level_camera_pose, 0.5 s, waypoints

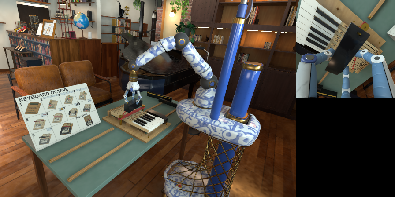R -74 476 1084, 0 100 1, -84 0 54, 54, tips 0 -39 147, 28 18 147, -28 18 147. Base. Camera 650, 3 38 92, 100 -8 0
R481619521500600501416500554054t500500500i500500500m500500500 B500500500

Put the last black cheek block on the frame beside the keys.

R488619497499600500501500600039t500515496i497491498m503490498
